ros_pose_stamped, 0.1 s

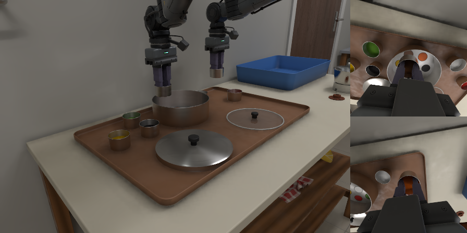R 353 -236 120, 0 0 -100, 0 -100 0, 23. L 351 54 111, 0 0 -100, 0 -100 0, 22. Base. Camera -276 576 326, 69 -62 -37, -68 -73 -4
right_pose: {position: {x: 0.3533, y: -0.2359, z: 0.1196}, orientation: {x: 1.000, y: 0.000, z: 0.000, w: 0.001}}
right_gripper: {position: 0.0226}
left_pose: {position: {x: 0.3509, y: 0.0536, z: 0.1108}, orientation: {x: -1.000, y: 0.000, z: 0.001, w: 0.001}}
left_gripper: {position: 0.0224}
base: {forward: 0.0000, left: 0.0000, turn_left: 0.000}

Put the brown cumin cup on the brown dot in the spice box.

right_pose: {position: {x: 0.3533, y: -0.2360, z: 0.1199}, orientation: {x: 1.000, y: 0.000, z: 0.000, w: 0.000}}
right_gripper: {position: 0.0238}
left_pose: {position: {x: 0.3509, y: 0.0536, z: 0.1068}, orientation: {x: -1.000, y: 0.000, z: 0.000, w: 0.000}}
left_gripper: {position: 0.0236}
base: {forward: -0.0001, left: 0.0000, turn_left: 0.000}
